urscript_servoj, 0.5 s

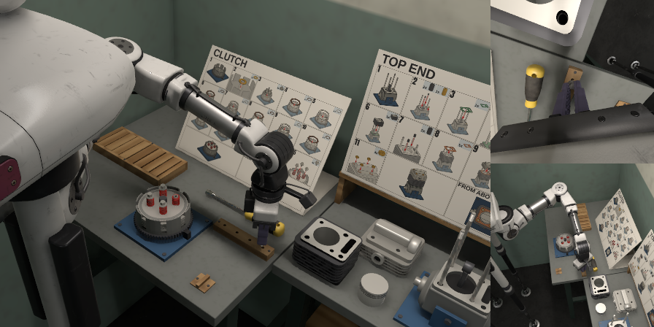R joints -24 98 102 120 -91 -76 -26, 584 -237 850, 0 0 -100, -93 -36 0, 9. Torso joints 640. Base. Camera -182 -522 1643, 74 33 -59, 45 -89 6
servoj([-0.4149, 1.7087, 1.7809, 2.0958, -1.5871, -1.3238, -0.4601])
rq_move(234)
set_torso([0.640])
set_base([0.000, 0.000, 0.0000])

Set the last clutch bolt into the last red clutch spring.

servoj([-0.5953, 1.7835, 1.7301, 2.2144, -1.6564, -1.3225, -1.1331])
rq_move(255)
set_torso([0.639])
